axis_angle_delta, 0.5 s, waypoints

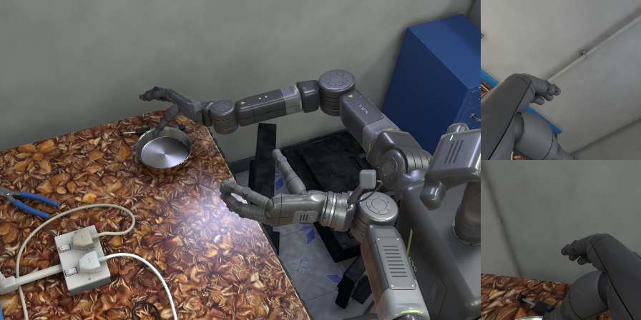R 577 -682 59, 82 -10 -56, 13 -93 34, 96, tips 15 -9 124, 21 106 124, 4 106 125, -13 107 122, -28 104 102. L 455 -136 421, 44 -90 4, -90 -44 2, 96, tips 15 12 123, 21 -106 124, 4 -106 125, -13 -107 122, -28 -104 102. Camera 670 485 1198, -19 -63 -75, -97 25 4

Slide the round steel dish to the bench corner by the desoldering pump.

right position: -0.6 1.5 3.8; rotation: -0.51 -0.01 0.86 0.1; thumb: 0.1 -0.4 -0.1
left position: 0.0 0.0 0.0; rotation: -0.68 -0.71 0.16 0.1
